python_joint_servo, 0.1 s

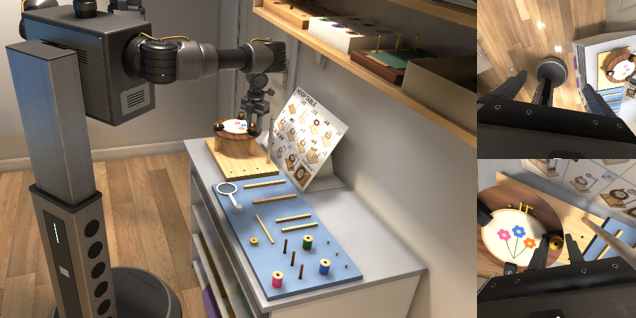R joints 86 29 -106 76 -72 0 142, 587 -277 159, 1 0 -100, -6 -100 0, 34. L joints 143 31 -117 122 -69 39 -158, 420 222 499, 0 0 -100, 42 -91 0, 110. Torso joints 845. Base. Camera -809 -1058 930, 74 45 -50, 54 -84 5
right.servo_j([1.500, 0.506, -1.850, 1.332, -1.251, 0.006, 2.471])
right.gripper.move(0.034)
left.servo_j([2.498, 0.544, -2.040, 2.129, -1.202, 0.684, -2.750])
left.gripper.move(0.110)
torso.move(0.845)
base.move(0.000, 0.000, 0.000)

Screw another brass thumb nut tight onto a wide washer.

right.servo_j([1.508, 0.503, -1.868, 1.334, -1.239, 0.016, 2.359])
left.servo_j([2.498, 0.545, -2.040, 2.128, -1.202, 0.684, -2.752])
